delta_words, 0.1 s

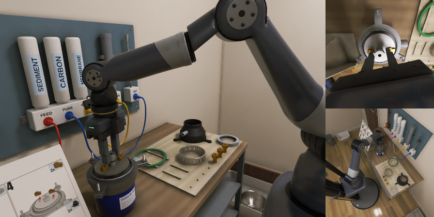R -157 286 502, 0 100 1, 38 -1 92, 36. Base. Camera 457, -1 29 96, 100 4 0

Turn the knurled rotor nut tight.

R near 1 cw 13 close 36 B500500500
